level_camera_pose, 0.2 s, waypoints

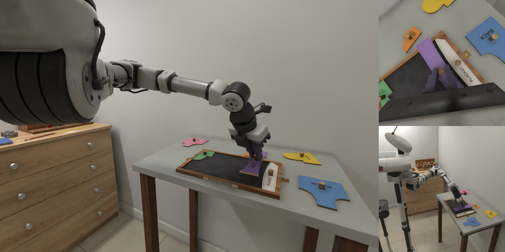R 217 214 524, 41 87 28, 57 -1 -82, 16. Base. Camera 282, 0 21 98, 100 1 0
R554553381541587528557499418016 B500500500

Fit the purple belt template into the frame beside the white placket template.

R556557380542587528557499418000
